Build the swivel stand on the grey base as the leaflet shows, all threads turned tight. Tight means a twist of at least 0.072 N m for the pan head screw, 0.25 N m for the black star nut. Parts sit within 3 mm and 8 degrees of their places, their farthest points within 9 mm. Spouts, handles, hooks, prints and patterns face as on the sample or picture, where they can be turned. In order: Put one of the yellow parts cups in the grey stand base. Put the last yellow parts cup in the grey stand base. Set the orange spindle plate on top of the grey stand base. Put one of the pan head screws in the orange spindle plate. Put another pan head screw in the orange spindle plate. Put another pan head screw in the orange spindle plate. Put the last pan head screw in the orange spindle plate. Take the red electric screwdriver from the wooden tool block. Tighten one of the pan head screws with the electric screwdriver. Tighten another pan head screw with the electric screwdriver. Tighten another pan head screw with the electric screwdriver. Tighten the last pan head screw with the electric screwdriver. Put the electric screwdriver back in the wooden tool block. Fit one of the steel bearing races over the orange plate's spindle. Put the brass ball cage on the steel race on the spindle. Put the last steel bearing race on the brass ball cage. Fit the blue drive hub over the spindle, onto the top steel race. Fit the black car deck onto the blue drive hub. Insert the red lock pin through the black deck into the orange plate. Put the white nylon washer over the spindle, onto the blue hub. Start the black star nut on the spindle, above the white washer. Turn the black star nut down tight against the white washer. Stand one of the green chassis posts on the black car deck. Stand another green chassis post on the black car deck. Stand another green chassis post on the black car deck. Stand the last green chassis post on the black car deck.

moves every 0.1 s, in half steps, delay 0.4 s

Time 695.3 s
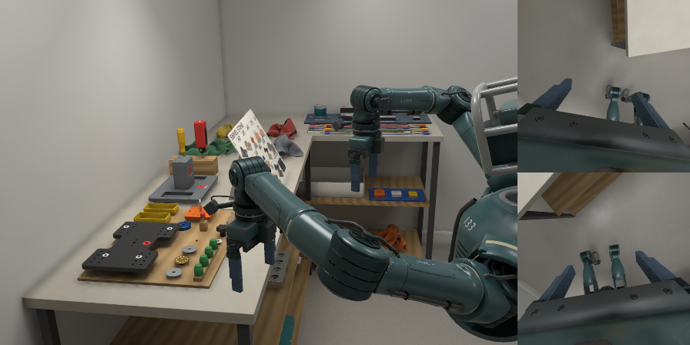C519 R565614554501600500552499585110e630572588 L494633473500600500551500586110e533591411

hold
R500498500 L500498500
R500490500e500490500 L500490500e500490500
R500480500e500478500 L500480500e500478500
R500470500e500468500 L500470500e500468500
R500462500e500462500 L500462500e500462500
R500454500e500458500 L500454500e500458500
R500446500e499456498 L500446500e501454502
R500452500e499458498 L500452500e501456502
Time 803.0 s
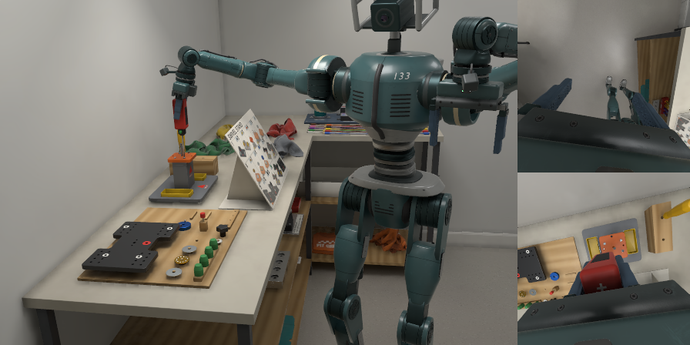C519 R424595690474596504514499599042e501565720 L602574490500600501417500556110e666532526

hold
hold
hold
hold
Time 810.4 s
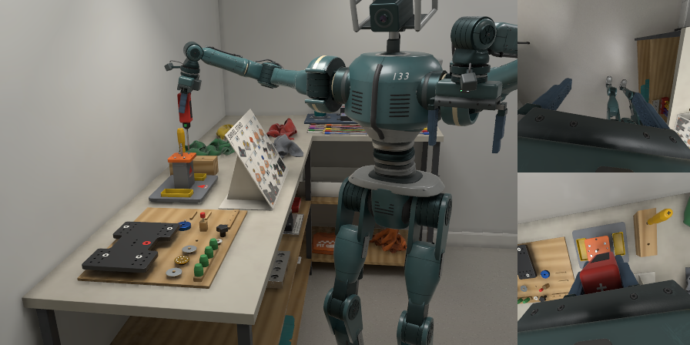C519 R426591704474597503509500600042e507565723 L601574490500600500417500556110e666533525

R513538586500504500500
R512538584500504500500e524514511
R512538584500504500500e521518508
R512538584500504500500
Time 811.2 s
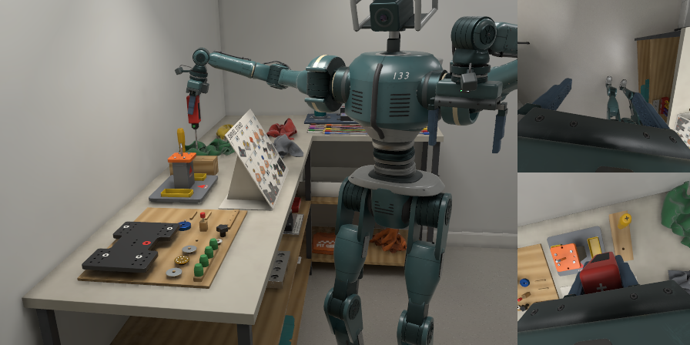C519 R430601734475597504514500599042e516568728 L601574490500600500417500556110e666532525

R500518506
R500508500
R501500497
hold
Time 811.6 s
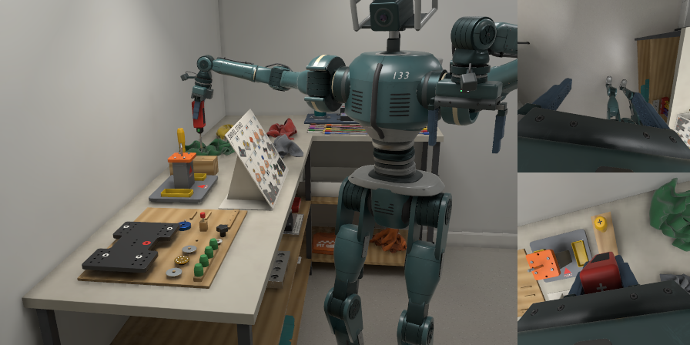C519 R432608748475597504516500599042e517570729 L601574490500600500417500556110e666533525

hold
hold
R501502497
R503506497
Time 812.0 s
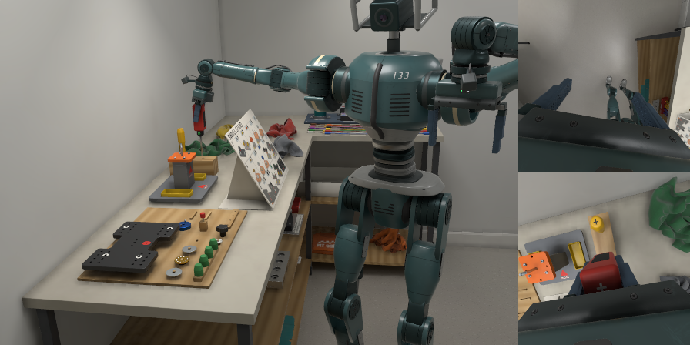C519 R432611749474597505516499599042e518571729 L601574490500600500417500556110e666532525

R503508497
R502510499
R502508499
R500506500
R500504500
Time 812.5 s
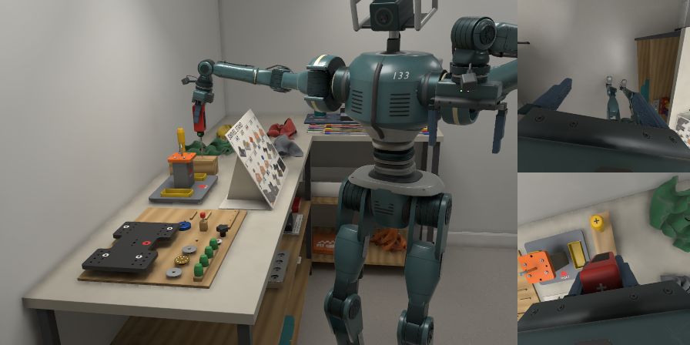C519 R432612748474597505516499599042e518571729 L601574490500600500417500556110e666532525

hold
hold
hold
R502516499
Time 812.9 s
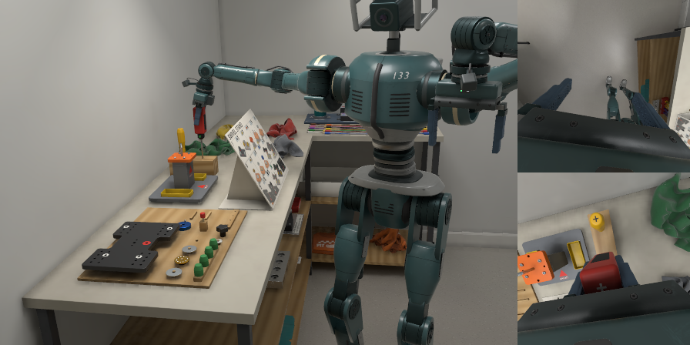C519 R432614748474597505516499599042e519572729 L601574490500600500417500556110e666532525

R502538499
R500552500
R499574503497502497500
R494584506
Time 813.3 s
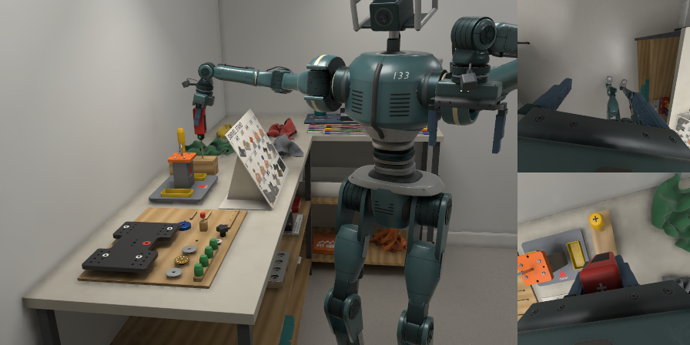C519 R432615748474597505516499599042e519572729 L601574490500600500417500556110e666532525

R496538501
R501504497
hold
hold
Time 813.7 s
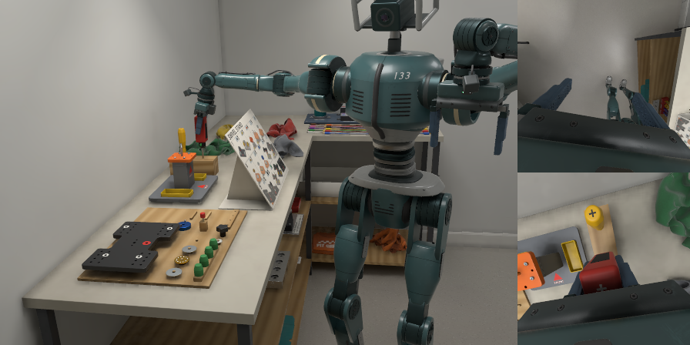C519 R433626748475597505517500599042e520576729 L601574490500600500417500556110e666533525

R500500500
R501498497500500500518
hold
hold
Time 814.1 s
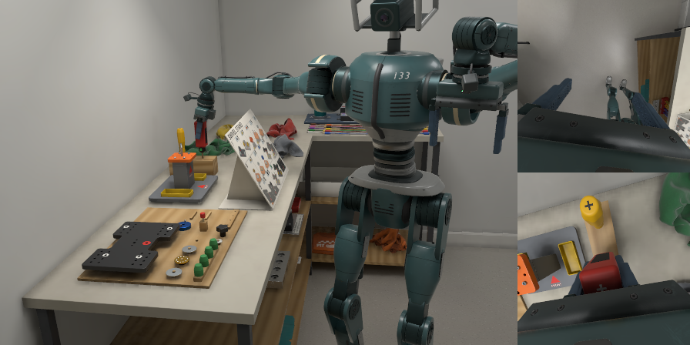C519 R432629748475597505517500599042e519577728 L601574490500600500417500556110e666533525

hold
hold
hold
R500476500
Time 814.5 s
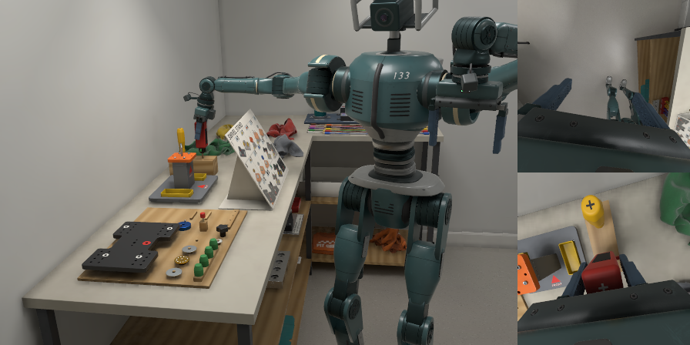C519 R433629748475597505517500599060e519577728 L601574490500600500417500556110e666532525

R501448502
R500426500
R500418500
R499428498
R500446500
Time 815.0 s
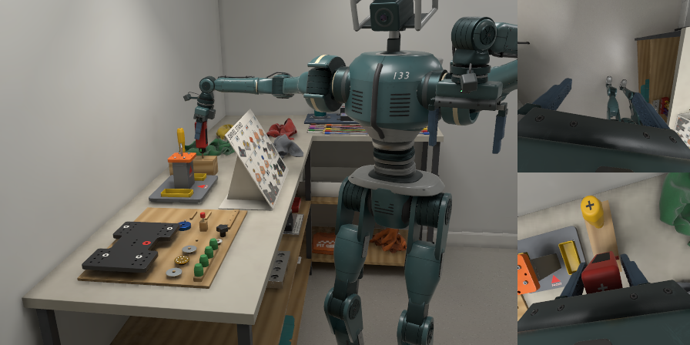C519 R433627748475597505517500599060e519577728 L601574490500600500417500556110e666533525

R500472500
R500492500
hold
hold
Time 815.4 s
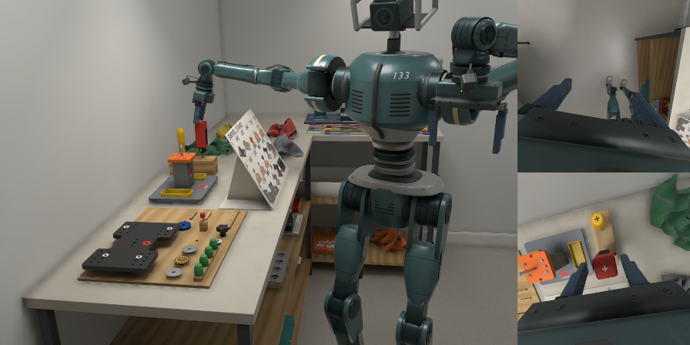C519 R433610748475597505517500599060e518570729 L601574490500600500417500556110e666532525

B504500500
B516501500
B531503500
B545505500
B553506500
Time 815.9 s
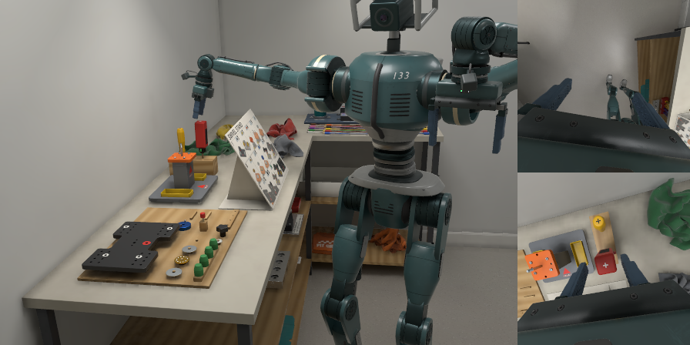C519 R433607748475597505517500599060e518569729 L601574490500600500417500556110e666532525

B553505500
B547504500
B536503499
B520502499
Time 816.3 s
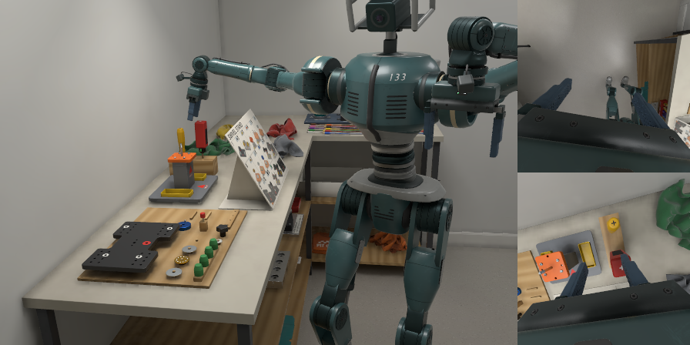C519 R427607738475597504517500599060e512569718 L596574480500600500417500556110e660532515

hold
hold
hold
hold
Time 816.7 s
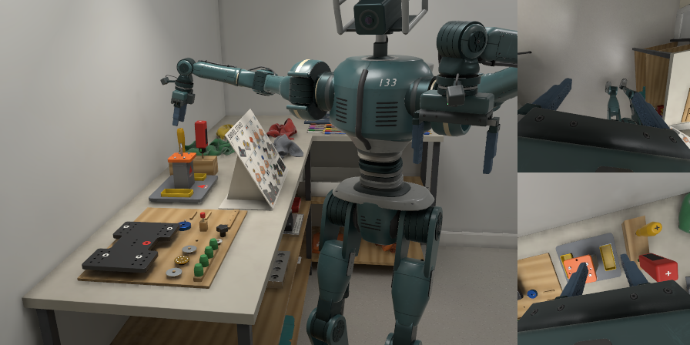C519 R416607720475597505517499599060e502569700 L585574462500600501417500556110e650532497

hold
hold
hold
hold
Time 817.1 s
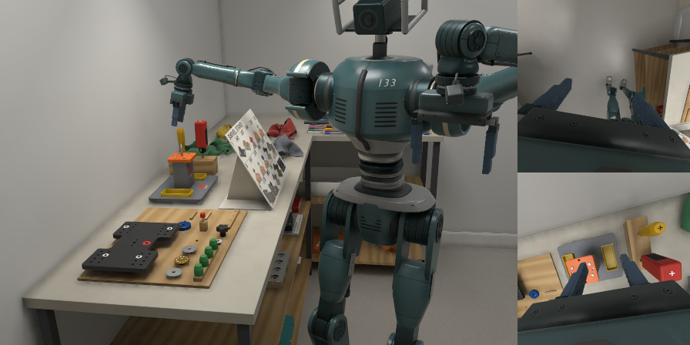C519 R417607720475597505517500598060e501569700 L585574461500600500418500557110e649532496

hold
R503506476500500500496
R507514450499500498500
R512520425499500496500
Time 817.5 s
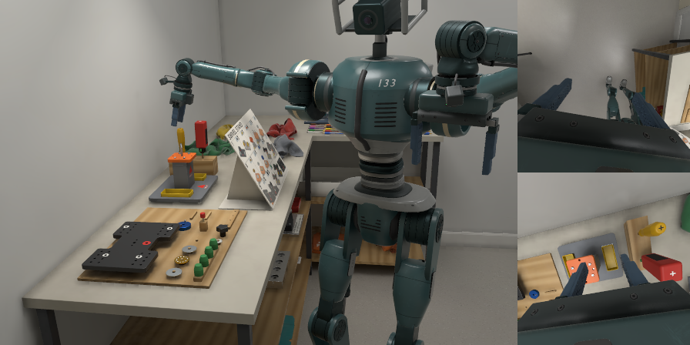C519 R416607719475597505517500599060e501569699 L585574461500600500417500557110e649532496

R515524407499500496500
R514526397499500496500
R515526395499500496500
R515528395498500494500
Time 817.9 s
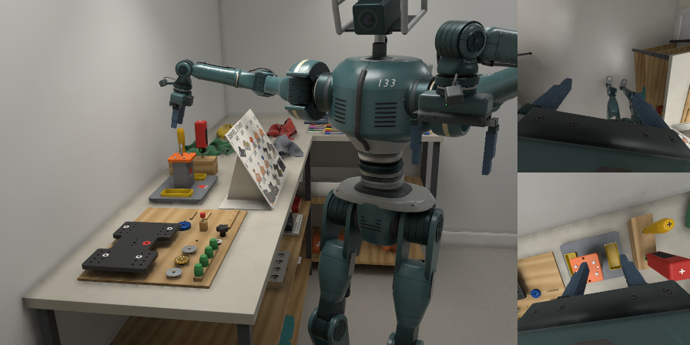C519 R417608714475597505517500599056e503570700 L584574461500600500417500557110e649532496

R515528395498500494500
R515528395e478508490
R515526395499500496500e473508488
R515526395498500494500e463504482
